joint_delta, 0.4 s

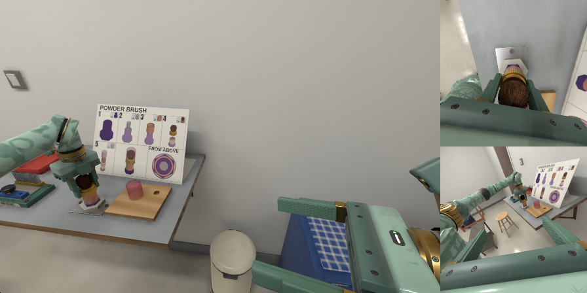R joints 55 32 -33 144 -122 69 -4, 343 13 1140, 12 97 -21, 98 -15 -14, 110. L joints 82 72 -68 65 -135 113 39, 483 602 925, -1 1 -100, 99 -11 -1, 48. Torso joints 278. Base. Camera 177 30 1341, 83 29 -48, 33 -94 0

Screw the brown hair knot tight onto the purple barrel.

R500500500501499500501500 L531505450502526487054490 B500500500
